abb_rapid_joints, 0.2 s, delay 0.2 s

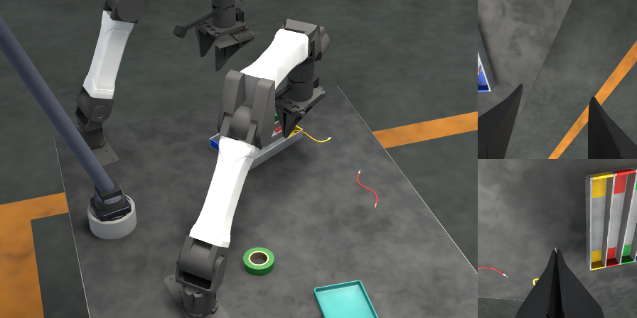R joints 34 44 45 82 86 15, 410 -32 113, 9 14 -99, -33 94 10, 2. L joints -1 23 74 82 91 1, 393 307 134, 2 1 -100, -4 100 1, 75. Camera -349 -1251 1152, 37 70 -61, 88 -48 -2
T_ROB_R: MoveAbsJ [34.5,43.6,45.4,82.4,86.4,15.5], vmax, fine, tool0;
T_ROB_R: g_MoveTo 2.2;
T_ROB_L: MoveAbsJ [-1.0,22.9,73.8,82.3,90.8,1.2], vmax, fine, tool0;
T_ROB_L: g_MoveTo 74.8;

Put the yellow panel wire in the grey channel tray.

T_ROB_R: MoveAbsJ [40.7,45.3,44.1,81.4,87.3,5.9], vmax, fine, tool0;
T_ROB_R: g_MoveTo 0.0;
T_ROB_L: g_MoveTo 74.6;
